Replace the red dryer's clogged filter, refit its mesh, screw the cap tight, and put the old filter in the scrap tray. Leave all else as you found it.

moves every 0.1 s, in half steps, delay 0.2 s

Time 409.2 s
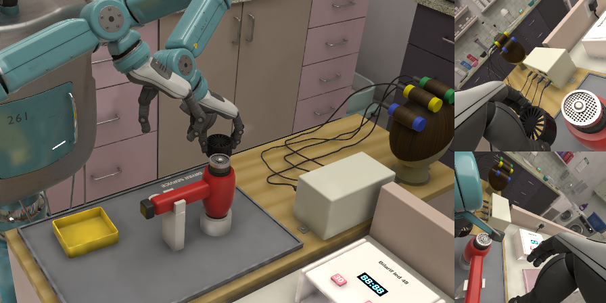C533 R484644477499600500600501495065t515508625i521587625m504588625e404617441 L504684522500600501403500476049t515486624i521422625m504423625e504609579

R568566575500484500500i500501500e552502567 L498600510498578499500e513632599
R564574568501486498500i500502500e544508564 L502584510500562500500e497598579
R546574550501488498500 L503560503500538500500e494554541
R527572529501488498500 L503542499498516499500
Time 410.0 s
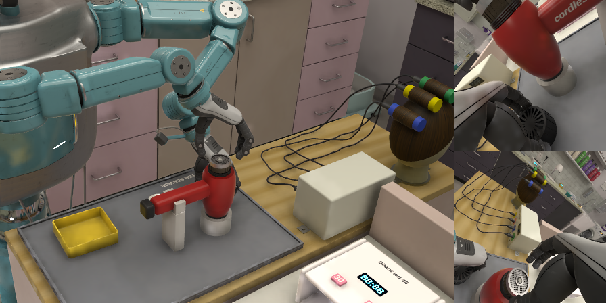C533 R506671500500600500599500513061t515509625i521585625m504585625e419626459 L504714525500600500411500546049t515486624i521422625m504423625e507636599

R501510498
R500504500
hold
hold
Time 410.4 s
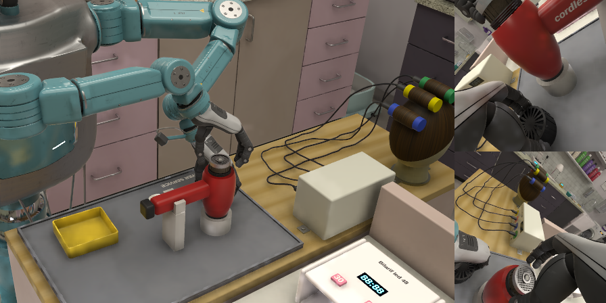C533 R506674500500600500599500513061t515509625i521585625m504585625e419627459 L504714525500600500411500546049t515486624i521422625m504423625e507636599

Rt500502500i500498500m500498500 Lt502467492i499522495m501511497
Rt500508500i500493500m500492500 Lt500487498i499509499m500504499
Rt500512500i500488500m500488500 Lt500501500i500499500m500499500
Rt500511500i500488500m500488500 Lt500501500i500499500
Rt500510500i500488500m500488500 Lt500501500i500498500m500498500
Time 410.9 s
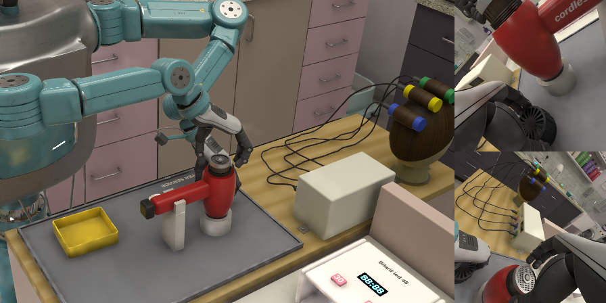C533 R505674500500600500599500513053t515513625i521581626m504581625e419627459 L504714525500600500411500546050t515487624i521422625m504423625e507636599

Rt500500499i500498500m500495500 Lt500501500i500498500m500498500
Rt500503499i500498499m500501499 Lt500504500i500495500m500495500
Rt501508498i500496498m500501498 L500500500t500508500i500490500m500491500
Rt501509499m500500499 Lt500505500i500493500m500493500
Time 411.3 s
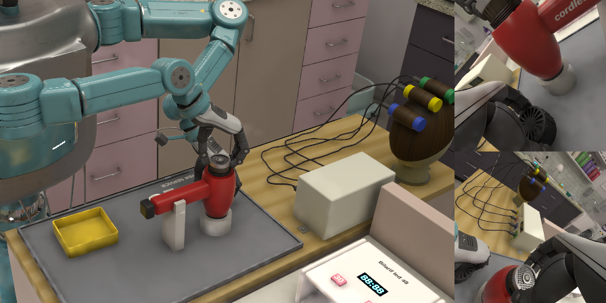C533 R506674500500600500599500513040t515518625i521573626m504572626e419627459 L504714525500600500411500546055t515490624i521419625m503420625e507636599

Lt500502500i500497500
R500498500t501510499i499493499m500496500 Lt500499500i500501500m501499500
R500484500i499492499
R496468498500502500500i499491499 Lt500499500i500501500
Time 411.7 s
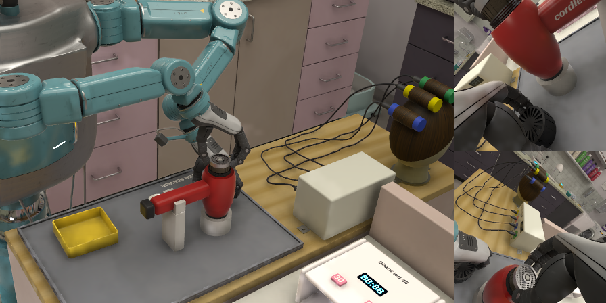C533 R505674500500600500599500513039t515520624i522574625m504574625e419627459 L504714525500600500411500546068t515495624i521411625m503413625e507636599

R474466489500518500500
R446474475500538500500
R420494464500552500500
R406512460499560502500
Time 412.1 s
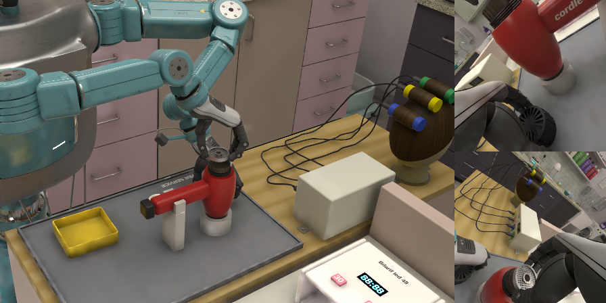C533 R502669499500600500600500504038t515519624i521573625m504572625e416621455 L504714525500600500411500546066t515494624i521412625m504413625e507636599

R410528462499562502500
R421540467500558500500
R443544476499546502500
R469544487499534502500
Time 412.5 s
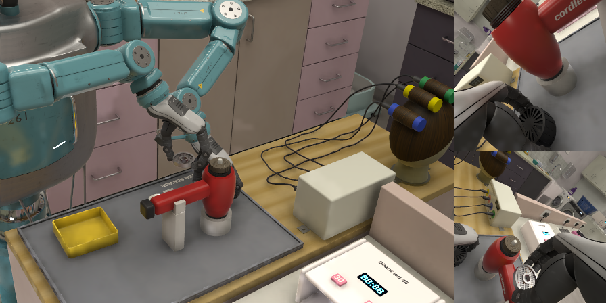C533 R483672491501600500592499462038t515519624i521573625m504572625e409617446 L504714525500600500411500546066t515494624i521412625m504413625e507636599

R489536495499520502500
R496528500t500511498i500493499
R499522502
R500520500
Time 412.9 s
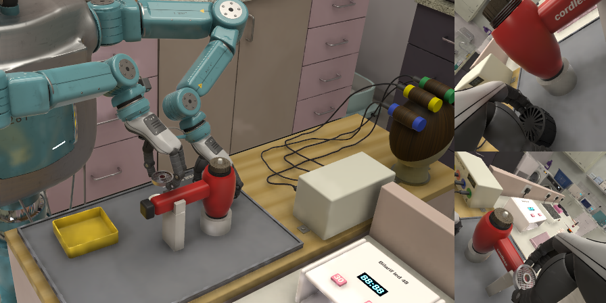C533 R477680488500600500582500443038t515519624i521573625m504572625e410619447 L504714525500600500411500546066t515494624i521412625m504413625e507636599

R500514500 L500492500
L500482500
L500470500
L500460500500502500500
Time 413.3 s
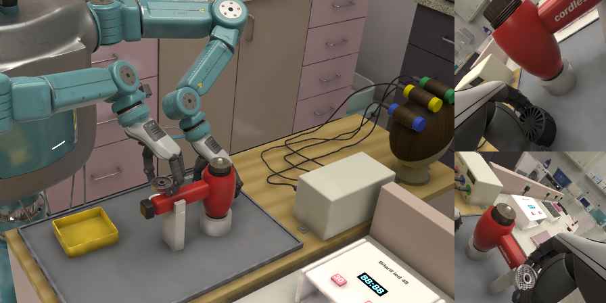C533 R477682488501600499582499443038t515519624i521572625m504572625e410620447 L504713525500600500411500546066t515494624i521413625m504413625e507635600

L505444498500516500500
L509428495500532500500
L518412488502544501500e480466548
L527402481502550501500e480462542
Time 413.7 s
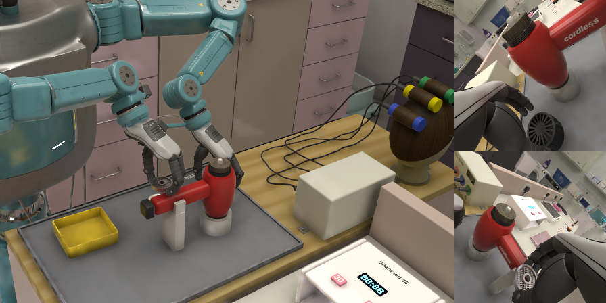C533 R477682488501600499582498443038t515519624i521572625m504572625e410620447 L504703525500600500415500553066t515494624i521413625m504413625e504631607

L534400471500552500500e486468527
L533402462500554500500e491470505
L527404451500556500500e501464481
L516410442500556500500e508462460
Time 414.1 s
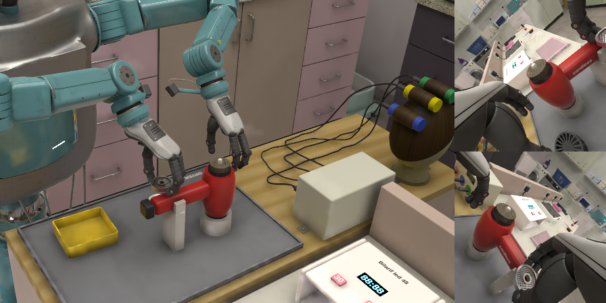C533 R477682488502600499582498443038t515519624i521572625m504572625e410620447 L510682520500600500440500580066t515494624i521413625m504413625e501624612

L490432431500554500500e513466443
L467458423500552500500e514470430
L462502441500548500500
L469540465500540500500
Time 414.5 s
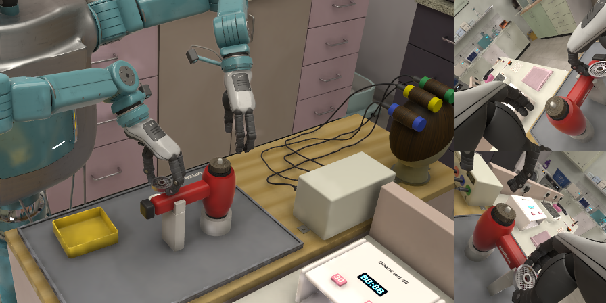C533 R477682488501600499582498443038t515519624i521572625m504572625e410620447 L511665507500600500476500597066t515494624i521413625m504413625e504616601

L484554487500522500500
L493546495500508500500
L500534500
Rt502511498 L502526501
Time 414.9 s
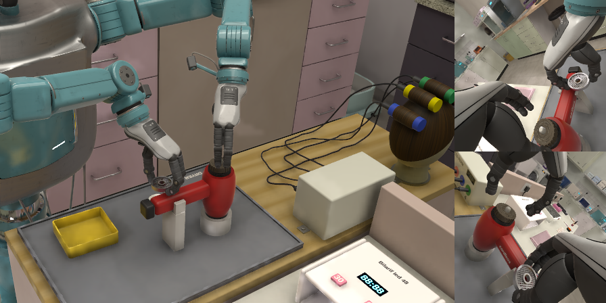C533 R477682488501600499582498443038t515519624i521572625m504572625e410620447 L505672500500600500499500600066t515494624i521413625m504413625e506620595

L502516501
hold
hold
hold
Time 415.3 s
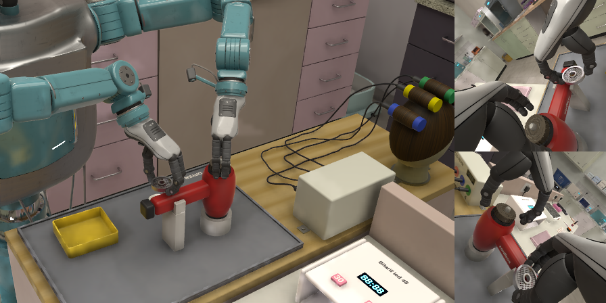C533 R477682488501600499582498443038t515519624i521572625m504572625e410620447 L505676500500600500500500600066t515494624i521413625m504413625e506621595

Lt500495500i500505500m500505500
Lt500489500i500510500m500511500
Lt500488500i500512500m500512500
Lt500489500i500512500m500512500
Lt500490500i500512500m500512500
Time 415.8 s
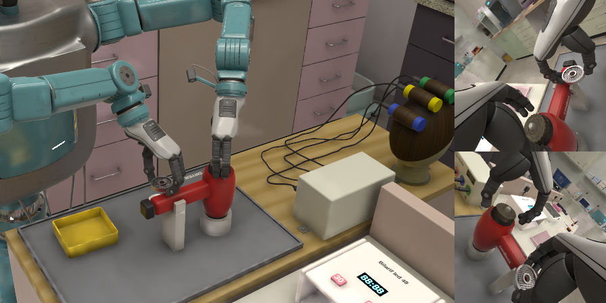C533 R477682488501600499582498443038t515519624i521572625m504572625e410620447 L505676500500600500500500600053t515488624i521419626m504419626e506621595

Lt500491500i500512500m500512500
Lt500499499i500502499m500500499
Lt501488498i499507498m500502498
Lt502479495i499511496m500504497
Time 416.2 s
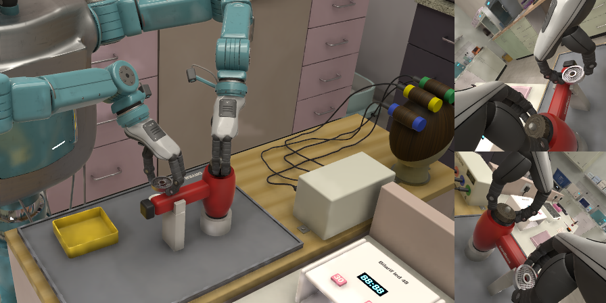C533 R477682488502600499582498443038t515519624i521572625m504572625e410620447 L505676500500600500500500600037t515481625i522429626m504430627e506621595

Lt501482496i499511497
L500498500t501480496i499514497m500508498
L501494498m500509498
L503486499
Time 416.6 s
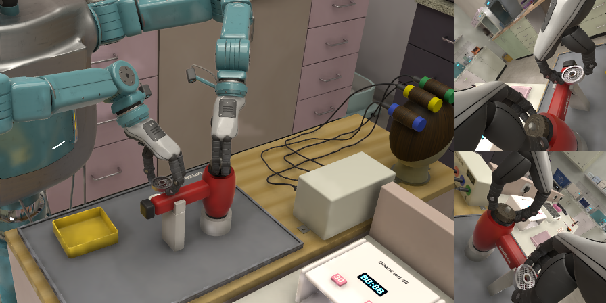C533 R477682488502600499582498443038t515519624i521572625m504572625e410620447 L505676500500600500500500600035t515479624i521429625m504429625e506621596

L503476499t501478494i499516496m501509497
L500470500t502475493i499517495m501509497
L500470500t502473492i499519495m501510497
L501472498e497486503
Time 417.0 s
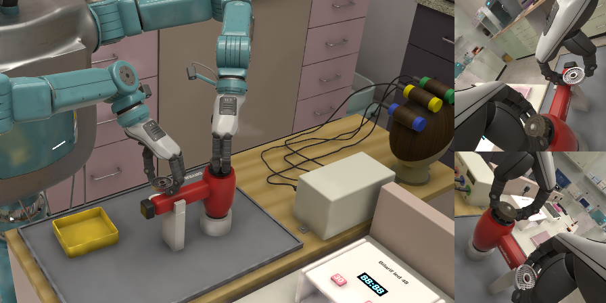C533 R477682488502600499582498443038t515519624i521572625m504572625e410620447 L505673500500600500500500600035t515479625i521429626m504430626e506620596

L501482498i500519494e497486503
hold
hold
L502502501
